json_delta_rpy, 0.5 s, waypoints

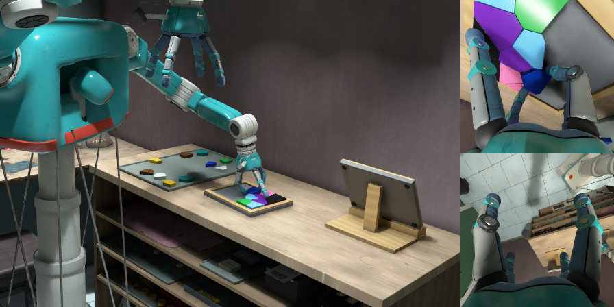R 522 -294 504, 0 0 -100, 0 100 0, 126, tips 0 -73 123, 72 0 123, 0 72 123, -72 0 123. L 435 425 34, 16 10 -98, -63 -76 -18, 42, tips 0 27 123, 89 0 115, 0 -29 123, -83 0 118. Base. Camera 984 -1274 676, -33 90 -28, 93 36 5

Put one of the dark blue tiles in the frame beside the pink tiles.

{"right": {"position": {"x": 0.1, "y": -0.3, "z": -0.1}, "middle": {"middle_x": 0.0, "middle_y": -0.1, "middle_z": 0.0}}, "left": {"position": {"x": 3.2, "y": -0.7, "z": -0.2}, "grip": 0.22, "thumb": {"thumb_x": 0.0, "thumb_y": -6.4, "thumb_z": -1.9}, "index": {"index_x": 0.2, "index_y": 0.0, "index_z": 0.0}, "middle": {"middle_x": 0.0, "middle_y": 8.3, "middle_z": -2.3}, "ring": {"ring_x": 0.3, "ring_y": 0.0, "ring_z": 0.2}}, "base": {"forward": 0.0, "left": 0.1, "turn_left": 0.0}}
